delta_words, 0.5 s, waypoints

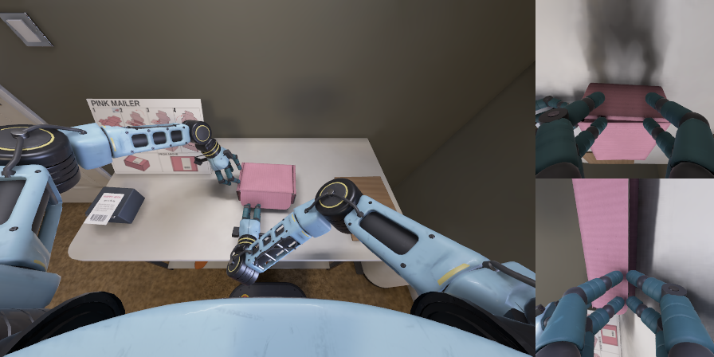R -51 599 285, 6 32 94, -2 95 -32, 3, tips 19 -10 130, 19 10 131, -19 10 131, -19 -8 130. L -129 554 404, 36 93 -2, 2 1 100, 48, tips 18 32 131, 19 -32 131, -19 -31 132, -19 32 131. Base. Head 0 55. Camera 636, 0 82 57, 100 0 0

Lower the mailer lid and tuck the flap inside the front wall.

R right 3 up 44 away 17 tipaway 0 close 3t500503499i500491496m500492496r500505498 L down 9 tipaway 1 tipleft 1 open 1t500500500i500500500m500491501r500500500 B500500500 E499500
